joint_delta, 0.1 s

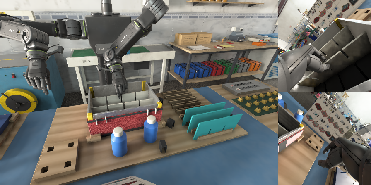R joints 115 74 -115 123 65 -62 56, 492 -298 206, 0 0 -100, 100 -1 0, 14, tips 13 21 105, 13 57 105, 5 36 62, -8 34 56, -18 33 50. L joints 115 0 -130 116 56 -69 130, 461 -17 112, 10 6 -99, -99 -7 -11, 0, tips 14 -31 104, 14 -46 106, 5 -38 53, -8 -36 47, -18 -33 45. Torso joints 729. Base. Camera 1034 -86 482, -82 25 -52, 28 96 1

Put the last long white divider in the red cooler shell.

R500500500500500500500501t500500500i500500500m500500500l500500500 L499500499497500502497500t500501500i500498500m500500500r500500500l500500500 B500500500
